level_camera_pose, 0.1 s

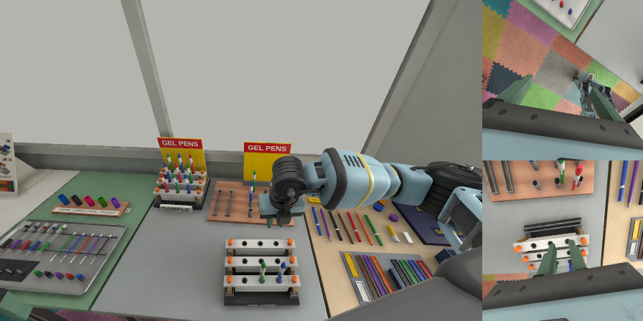R 101 471 331, -1 99 14, 100 0 9, 25. L -447 412 89, -1 100 0, 96 0 27, 110. Base. Head -16 36. Camera 648, 0 59 81, 100 0 0
R525618333499599514600500509025 L388603272499600500596500527110 B500500500 E500500

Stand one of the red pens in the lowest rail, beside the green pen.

R530618345498599514599500513025
